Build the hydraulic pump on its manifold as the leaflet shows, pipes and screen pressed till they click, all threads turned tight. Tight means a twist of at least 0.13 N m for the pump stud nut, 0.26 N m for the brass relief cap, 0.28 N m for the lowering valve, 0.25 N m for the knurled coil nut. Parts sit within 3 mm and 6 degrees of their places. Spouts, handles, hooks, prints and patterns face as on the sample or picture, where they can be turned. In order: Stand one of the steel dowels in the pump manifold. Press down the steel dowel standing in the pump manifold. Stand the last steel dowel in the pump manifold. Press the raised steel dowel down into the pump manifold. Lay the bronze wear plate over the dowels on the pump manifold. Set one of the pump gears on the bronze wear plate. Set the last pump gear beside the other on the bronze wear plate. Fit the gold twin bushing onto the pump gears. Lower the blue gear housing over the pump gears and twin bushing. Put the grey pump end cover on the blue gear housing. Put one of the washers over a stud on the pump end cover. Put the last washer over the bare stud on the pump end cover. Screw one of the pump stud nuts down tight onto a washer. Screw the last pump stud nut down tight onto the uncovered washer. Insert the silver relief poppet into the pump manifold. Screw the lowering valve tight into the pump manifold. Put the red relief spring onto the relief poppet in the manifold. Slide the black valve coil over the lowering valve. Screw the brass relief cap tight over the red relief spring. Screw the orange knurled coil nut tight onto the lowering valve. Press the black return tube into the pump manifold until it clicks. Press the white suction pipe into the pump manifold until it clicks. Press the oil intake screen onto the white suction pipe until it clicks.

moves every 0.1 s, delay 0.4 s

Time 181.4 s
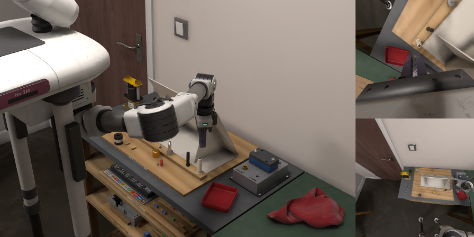C530 R522710577500600501489499599011e484642495

R548520515500483499500
R547526514500483499500
R545529513500484499500
R540529512500487499500
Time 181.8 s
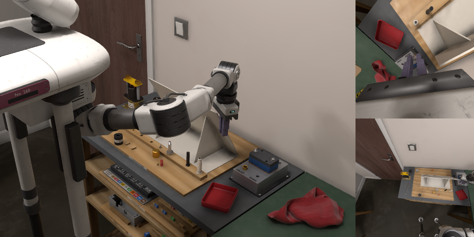C530 R542707583499600501464499593011e493646506

R534527511500491499500
R524521508
R515515504
R507508502
